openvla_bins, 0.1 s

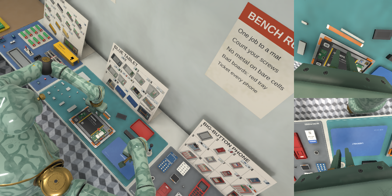R -72 323 1213, -15 53 84, -82 -54 19, 13. L -287 85 1363, -15 53 84, 87 48 -14, 20. Base. Camera 1282, 15 -53 -84

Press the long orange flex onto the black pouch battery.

128 128 128 128 128 128 31 127 123 131 133 110 100 47 128 128 128
